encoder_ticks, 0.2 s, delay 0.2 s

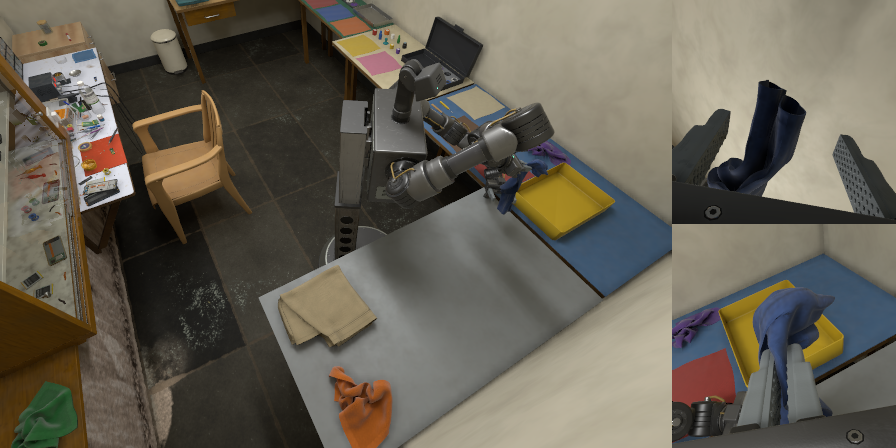R joints 136 1 -123 134 -67 -44 30, 548 -59 1155, 88 21 -42, 23 -97 0, 7. L joints 52 13 -67 41 -38 70 24, 590 2 888, -6 -97 23, 100 -6 0, 82. Torso joints 731. Base. Camera -115 -977 2038, -3 56 -83, 100 7 1
3592,2065,646,3569,1288,1543,2395,7,2638,2197,1284,2510,1611,2840,2320,82,731,0,0,2048

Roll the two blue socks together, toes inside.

3592,2064,646,3568,1288,1544,2396,5,2622,2168,1326,2547,1608,2773,2323,82,731,0,0,2048
